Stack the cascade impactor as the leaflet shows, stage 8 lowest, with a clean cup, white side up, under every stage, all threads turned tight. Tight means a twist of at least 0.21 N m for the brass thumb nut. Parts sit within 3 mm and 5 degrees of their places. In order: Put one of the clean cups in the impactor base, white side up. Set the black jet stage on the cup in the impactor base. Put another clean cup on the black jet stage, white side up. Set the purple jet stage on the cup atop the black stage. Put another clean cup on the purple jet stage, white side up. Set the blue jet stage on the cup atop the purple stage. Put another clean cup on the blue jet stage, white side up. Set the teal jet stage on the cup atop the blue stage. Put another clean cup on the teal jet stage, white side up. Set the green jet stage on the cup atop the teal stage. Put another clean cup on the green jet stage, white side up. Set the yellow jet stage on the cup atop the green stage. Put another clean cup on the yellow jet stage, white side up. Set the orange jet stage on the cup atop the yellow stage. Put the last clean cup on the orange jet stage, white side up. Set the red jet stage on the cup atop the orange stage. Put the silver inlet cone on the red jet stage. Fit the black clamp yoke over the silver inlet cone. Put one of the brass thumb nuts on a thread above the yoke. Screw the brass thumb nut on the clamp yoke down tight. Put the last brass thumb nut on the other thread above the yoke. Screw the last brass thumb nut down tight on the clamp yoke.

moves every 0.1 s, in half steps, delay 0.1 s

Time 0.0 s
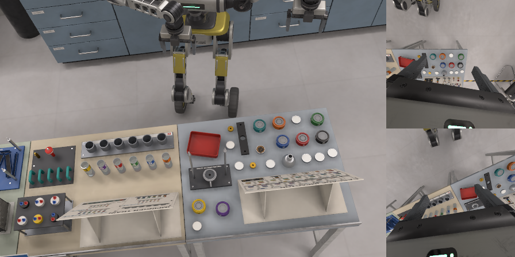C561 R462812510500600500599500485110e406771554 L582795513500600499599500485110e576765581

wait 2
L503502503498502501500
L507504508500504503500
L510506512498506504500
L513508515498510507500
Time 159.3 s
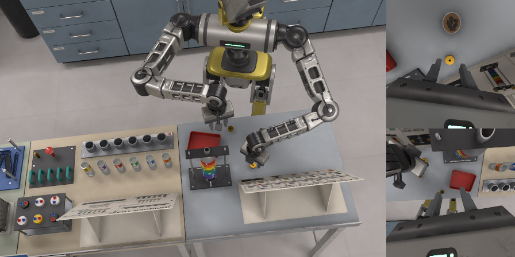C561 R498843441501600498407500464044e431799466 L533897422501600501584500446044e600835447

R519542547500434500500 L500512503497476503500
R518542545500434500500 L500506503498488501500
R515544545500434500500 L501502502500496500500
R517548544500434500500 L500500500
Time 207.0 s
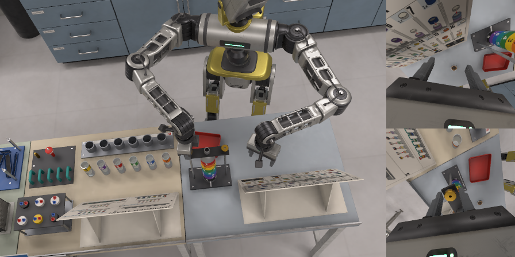C561 R468838410500600500493500600038e427782470 L537849405500600500414500552074e601802438

R500500500500388500500
R500502500500388500500
R500500500500388500500
R500500500500388500500e500500500
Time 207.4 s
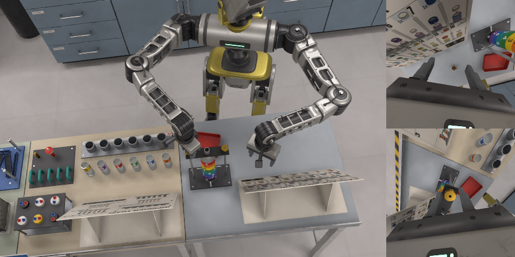C561 R469838410500600500422500563038e427785469 L537849405500600500414500552074e601802438

R500500500500388500500
R500500500500388500500
R500500500500388500500
R499500498500388500500
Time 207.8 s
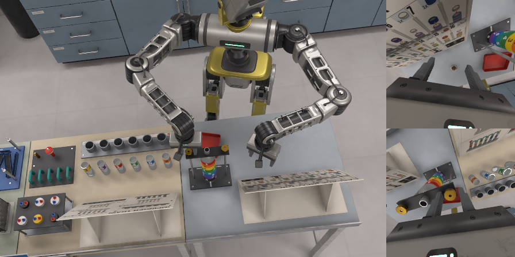C561 R468838410500600500401500485038e427785469 L537849405500600500414500552074e601802438

R500500500500388500500
R501500502500388500500
R500500500500388500500
R500500500500388500500
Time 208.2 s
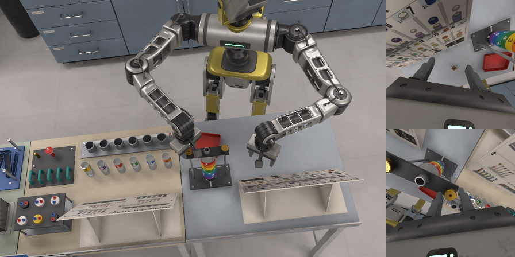C561 R468838410500600500444500417038e427787469 L537849405500600500414500552074e601802438

R500500500500386500500
R500500500500386500500
R500500500500388500500
R500502500500388500500
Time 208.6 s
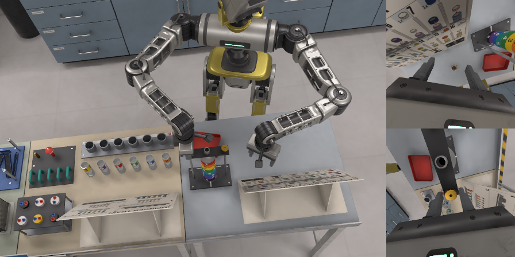C561 R468838410500600500524500403038e427789469 L537849405500600500414500552074e601802438

R500500500500388500500e500498500
R500500500500388500500
R502500499500388500500
R500500500500388500500
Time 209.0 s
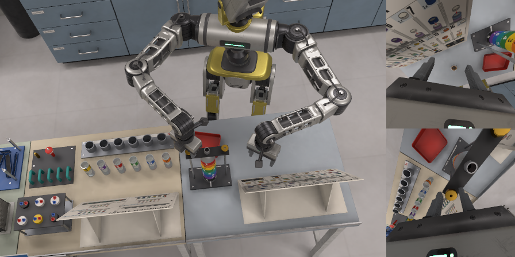C561 R468839410500600500588500453038e426789469 L537849405500600500414500552074e601802438

R500500500500388500500
R500500500500388500500
R500500500500396500500
R500500500500434500500
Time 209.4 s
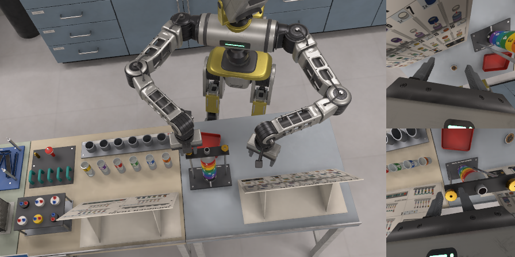C561 R469838410500600500595500531038e426791469 L537849405500600500414500552074e601802438

hold
R500500500501496502500
R500500500501500502462
hold
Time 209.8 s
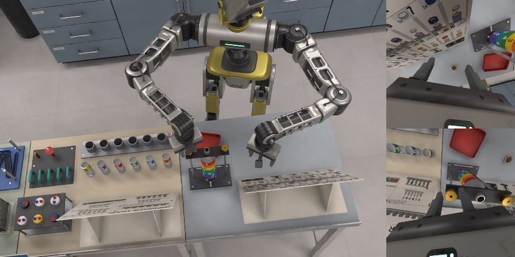C561 R469838410500600500591500541029e427791468 L537849405500600500414500552074e601802438

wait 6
R497500500
hold
hold
R497500500500546500500
R497500500500592500500
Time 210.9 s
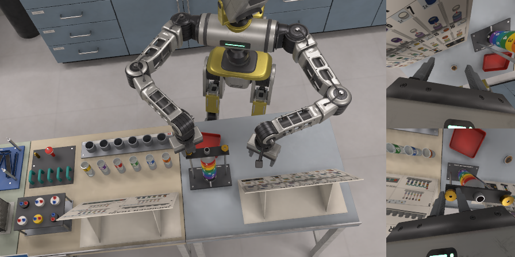C561 R469838410500600500595500530026e427791468 L537849405500600500414500552074e601802438

R497500500500612500500
R497500500500614500500e497488505
R497500500500614500500
R497500500498614501500
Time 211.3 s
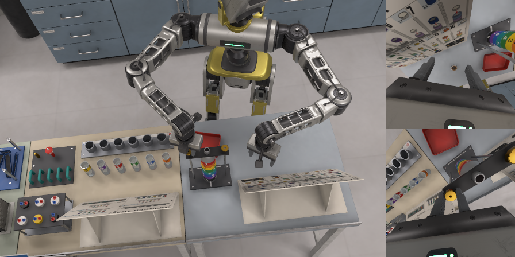C561 R469838410500600500587500450026e427789469 L537849405500600500414500552074e601802438

R497500500498614501500
R496500501500614500500
R496500501500614500500
R496500501500614500500
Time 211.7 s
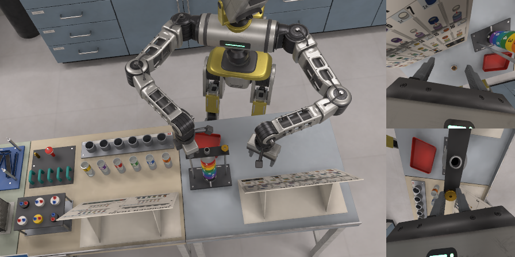C561 R469839410500600500522500402026e427788469 L537849405500600500414500552074e601802438

R496500501500614500500
R496500501500614500500
R496500501500614500500
R496500501500614500500
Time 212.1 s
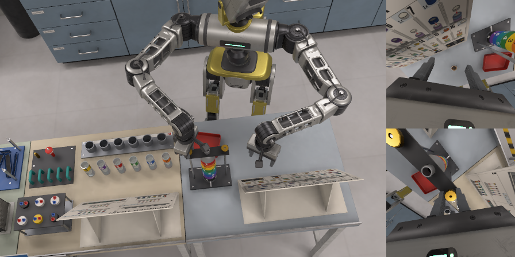C561 R469839410500600500443500418026e427788469 L537849405500600500414500552074e601802438

R494500502501614502500e500488503
R494500502501614502500
R497500503500614500500
R497500503500614500500
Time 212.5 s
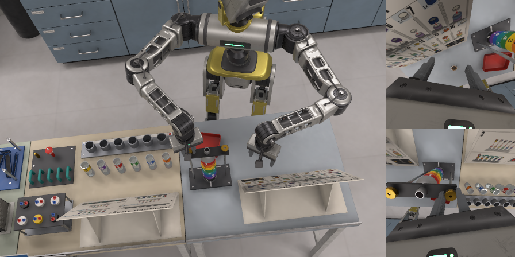C561 R469839410500600499401500487026e427786469 L537849405500600500414500552074e601802438

R497500503501614502500
R497500503500614500500
R497500503500614500500
R497500503502612499500e501484504
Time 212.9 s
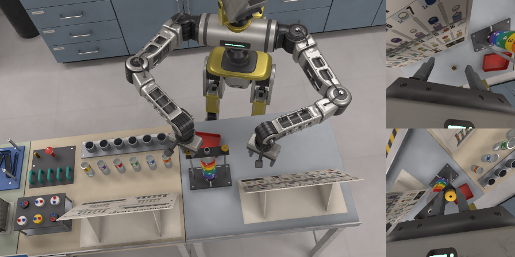C561 R469839410500600499424500565026e427785469 L537849405500600500414500552074e601802438

R497502503502612499500
R497502503500614500500
R498502501500614500500
R498502501502614499500
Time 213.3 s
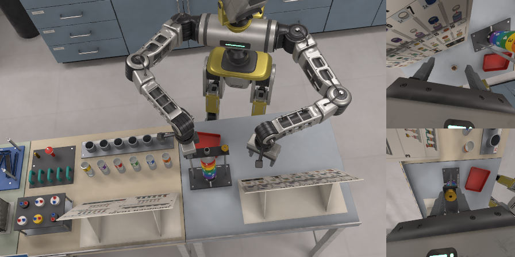C561 R468839410500600499496501600026e427782470 L537849405500600500414500552074e601802438

R498502501500614500500
R498502501500604500512
R498502501502566499500
hold
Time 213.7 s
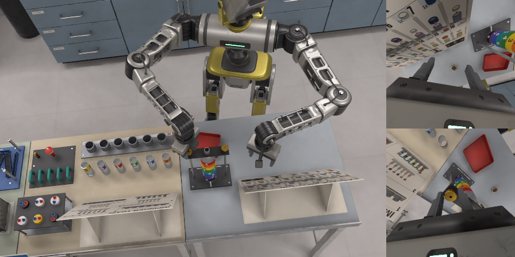C561 R468839410500600500561500579038e428780470 L537849405500600500414500552074e601802438

R500498500500504500500
R500498500500492500500
R500500500500454500500
R500502500500412500500
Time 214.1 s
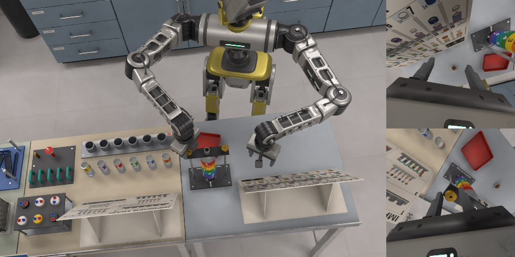C561 R468839410500600500551500586038e428781470 L537849405500600500414500552074e601802438

R500500500500392500500
R500500500500388500500
R500500500498388501500
R500500500498388501500
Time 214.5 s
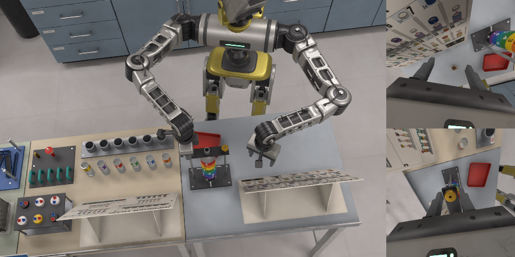C561 R468839410500600500473500596038e427783470 L537849405500600500414500552074e601802438

R500500500500388500500
R500500500500388500500
R500500500500388500500
R500500500500388500500e500500500
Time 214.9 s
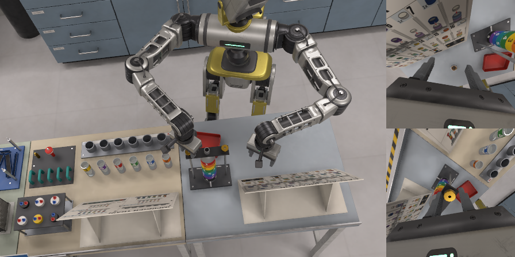C561 R468839410500600500411500545038e427785469 L537849405500600500414500552074e601802438

R500500500500388500500
R502500499500388500500
R500500500500388500500
R500500500500388500500
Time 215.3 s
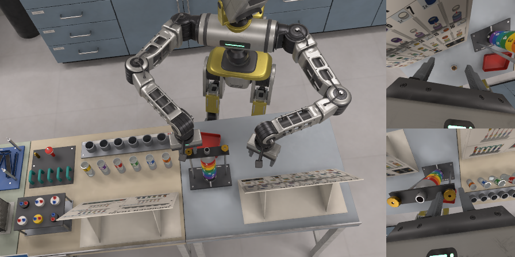C561 R468839410500600500406500465038e427786469 L537849405500600500414500552074e601802438

R500500500500388500500
R500500500500386500500
R500500500500388500500
R500500500500388500500
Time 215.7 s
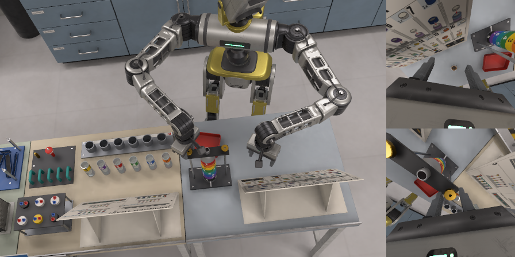C561 R468839410500600500463500407038e426788469 L537849405500600500414500552074e601802438

R500500500500388500500
R500500500500388500500
R500502500500388500500
R500500500500388500500
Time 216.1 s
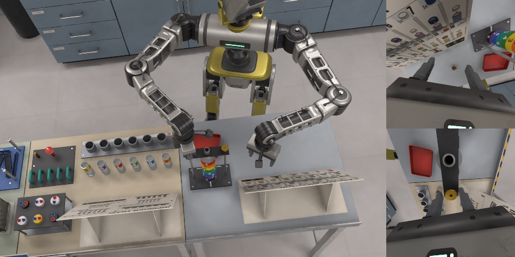C561 R468839410500600500544500410038e426790469 L537849405500600500414500552074e601802438

R500500500500388500500e500498500
R500500500500388500500
R500500500500388500500
R500500500500388500500
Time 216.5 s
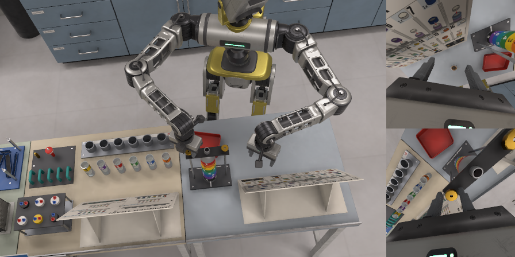C561 R468839410500600500596500471038e426790469 L537849405500600500414500552074e601802438

R500500500500388500500
R500500500500394500500
R500500500500434500500
R500500500500476500500
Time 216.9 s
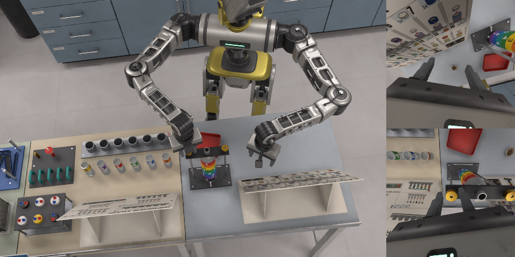C561 R468839410500600500592500539038e426791469 L537849405500600500414500552074e601802438

hold
R500500500500500500462
hold
hold
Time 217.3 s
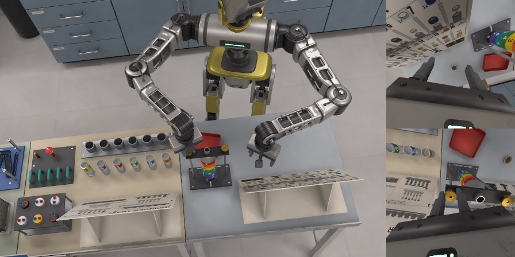C561 R469839410501600500591499541026e426791469 L537849405500600500414500552074e601802438

hold
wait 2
R499500498500546503500
R499500498500594503500
R499500498500612500500
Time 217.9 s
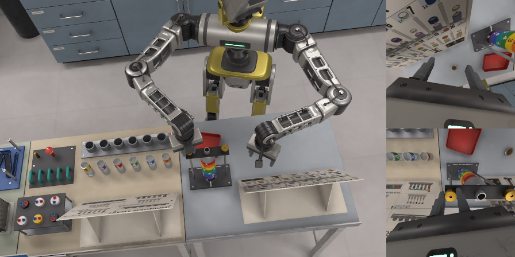C561 R469839410500600500600500510026e426791469 L537849405500600500414500552074e601802438

R496500498500614500500e498488504
R496500498500614500500
R496500498500614500500
R496500498501614502500
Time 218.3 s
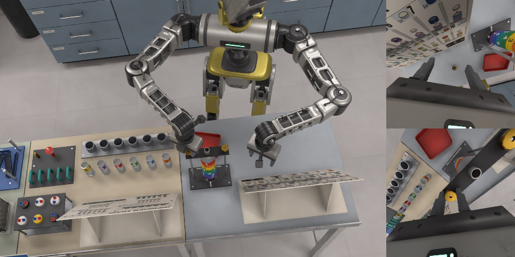C561 R469839410501600500575499434026e426789469 L537849405500600500414500551074e601802438

R494500500501614502500
R494500500500614500500
R494500500501614502500
R494500500501614502500
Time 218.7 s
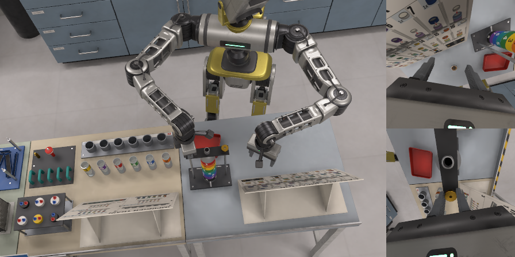C561 R469839410500600500502500400026e427788469 L537849405500600500414500552074e601802438

R493500501501614502500
R494500502501614502500
R494500502500614500500
R494500502500614500500
